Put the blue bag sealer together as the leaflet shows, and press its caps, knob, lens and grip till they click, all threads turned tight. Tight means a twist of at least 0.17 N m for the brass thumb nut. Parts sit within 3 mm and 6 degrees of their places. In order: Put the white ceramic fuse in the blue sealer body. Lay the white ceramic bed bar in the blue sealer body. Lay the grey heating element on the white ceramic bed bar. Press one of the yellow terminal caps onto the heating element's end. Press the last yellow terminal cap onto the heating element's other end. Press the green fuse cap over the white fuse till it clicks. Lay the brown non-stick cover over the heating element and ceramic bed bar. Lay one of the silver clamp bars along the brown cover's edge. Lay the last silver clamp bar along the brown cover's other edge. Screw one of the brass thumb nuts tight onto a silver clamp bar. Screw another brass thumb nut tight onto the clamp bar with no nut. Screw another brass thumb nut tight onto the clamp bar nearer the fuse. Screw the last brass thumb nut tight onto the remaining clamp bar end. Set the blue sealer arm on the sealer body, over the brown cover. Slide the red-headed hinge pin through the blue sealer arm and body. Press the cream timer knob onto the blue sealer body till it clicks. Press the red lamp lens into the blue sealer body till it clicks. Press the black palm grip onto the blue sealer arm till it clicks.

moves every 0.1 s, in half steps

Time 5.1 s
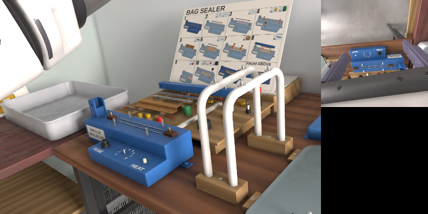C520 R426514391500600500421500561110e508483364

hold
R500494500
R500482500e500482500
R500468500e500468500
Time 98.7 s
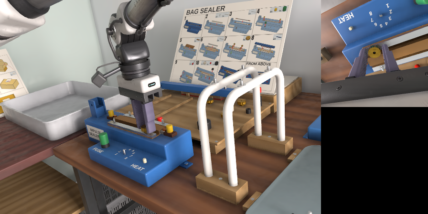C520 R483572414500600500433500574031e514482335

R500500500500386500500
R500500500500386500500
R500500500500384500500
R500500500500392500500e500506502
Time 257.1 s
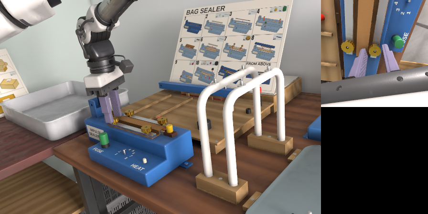C520 R460570437500600500461500408032e512477371

R525464523500470500500
R545470545500444500500e506510495
R559480558500430500500
R565490561500424500500
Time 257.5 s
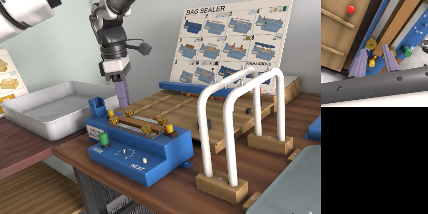C520 R470564446500600500500500400032e512477371

R565496563500422500500
R565498563500420500500
R565500563500420500500
R565500561502422498500
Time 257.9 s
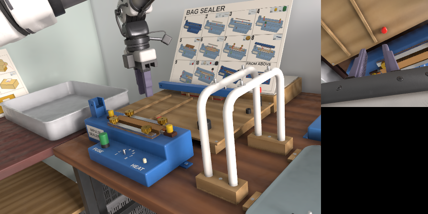C520 R484564459499600499555500416032e513484375

R565500561502422498500
R565500563502420500500
R565502563500420500500
R565502563500422498500
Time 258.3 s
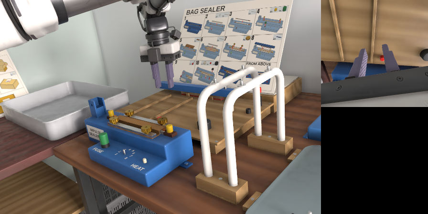C520 R497564472499600499591501459032e511490383

R565500563502422498500
R565500563502420500500
R565500561502420500500
R565500563502422498500
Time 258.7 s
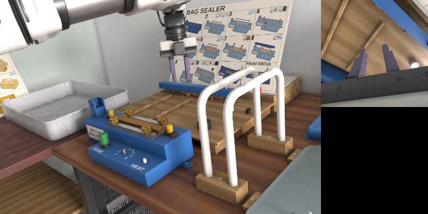C520 R511564485498600500599502515032e507495394

R565500563502422498500
R563502561502424498500
R556506554502434498500
R545508543500448498500
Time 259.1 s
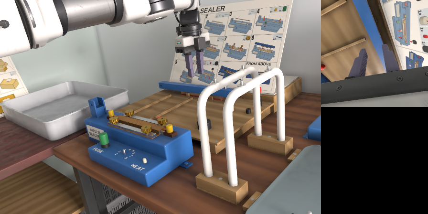C520 R522565496498600500582502557032e496501410

R527512527500466498500
R512514513502482498500
R507510505
hold
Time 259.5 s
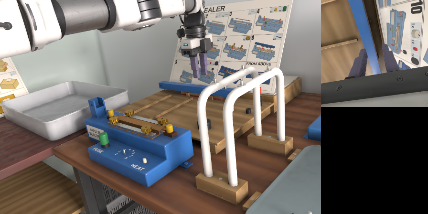C520 R526568499498600500571501570032e489504417

hold
hold
hold
hold
R492508501
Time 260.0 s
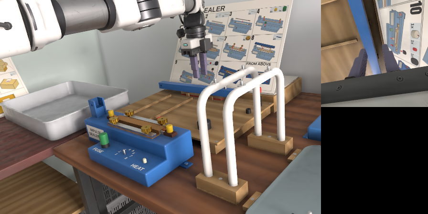C520 R526568499499600500572501570032e489504417

R482516502
R474528501
R476534501
R484540500
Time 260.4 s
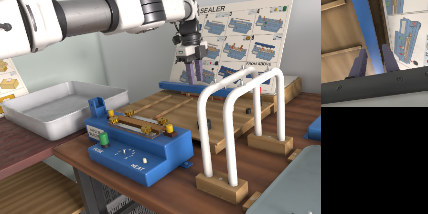C520 R521574500499600500572501570032e492506415

R492538501
R498530500
R500520500
R500510500
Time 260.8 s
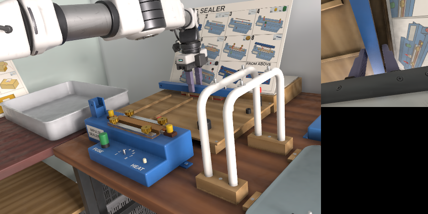C520 R520579500499600500572501570032e491509415

hold
R500500500
hold
R500500500500500500468
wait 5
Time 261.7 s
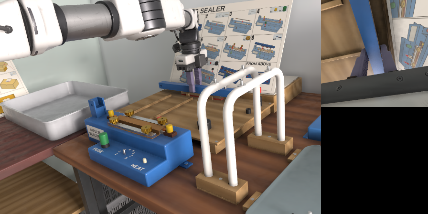C520 R520580500499600500572501570026e491509415

hold
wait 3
R500482500
R500462498
R493430491
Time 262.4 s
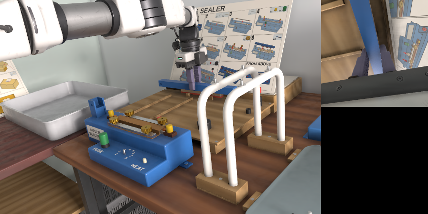C520 R520576500499600500572501570023e492507414

R483412478
R469414457502500498500
R455432437504500498500
R445454420504500498500
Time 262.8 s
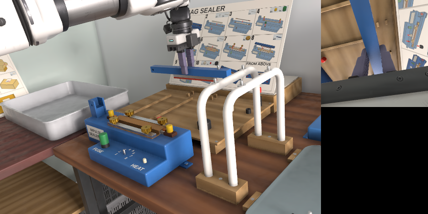C520 R514560492501600502572498570023e503496401

R438470410504500498500
R433484407504500498500
R431492405504500496500
R431496407504500496500
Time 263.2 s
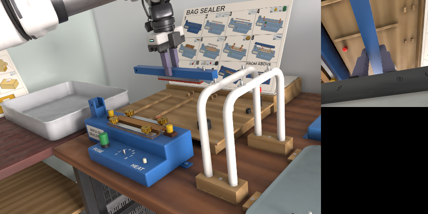C520 R501556473505600506571493570023e512488380

R433498407504500496500
R433498407504500498500
R433500407504500498500e510486430
R433500409504500496500
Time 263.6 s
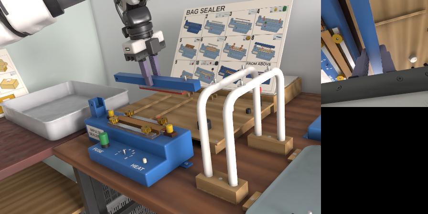C520 R488555453509599509571488569023e515483365

R434502411504500496500
R441504420504500496500
R452508435
R469512459502500500500
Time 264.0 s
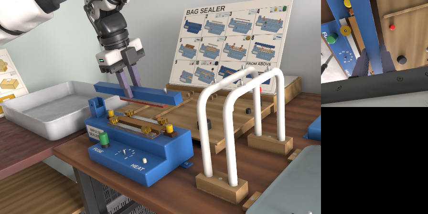C520 R477556438512599511571483569023e515480355

R486516479
hold
hold
R500498500
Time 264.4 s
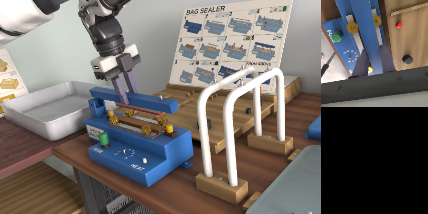C520 R474559434512599512571483569023e515481353

hold
R500500500
R498504498
R494510497500500498500
R493514495
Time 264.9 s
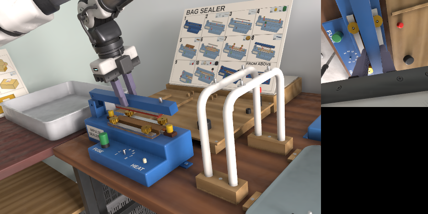C520 R474560434513598512571482569023e515481354

R493514495
R496510496498500502500
R498506498494500505500
R500506500495498507500
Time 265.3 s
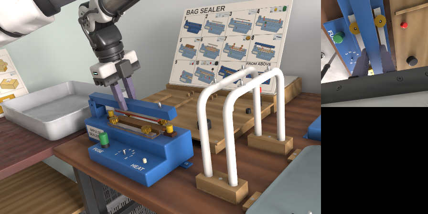C520 R473563433511599510571485568023e516482355

R500506500495498507500
R500506498493498507500
R500504500492498505500
R500504500492498505500
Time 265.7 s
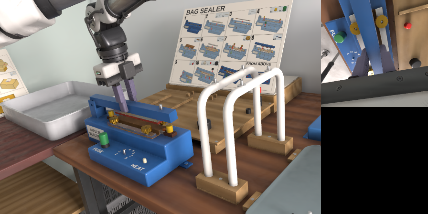C520 R473564433506600505571492569023e516484355

R500504500494498505500
R500504500495500507500
R500506500495500507500
R502508502494500505500
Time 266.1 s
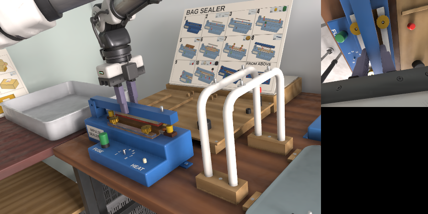C520 R473566433502600501571498570023e516486356

R500512502496500502500
R498510504498500502500
R496504504
hold
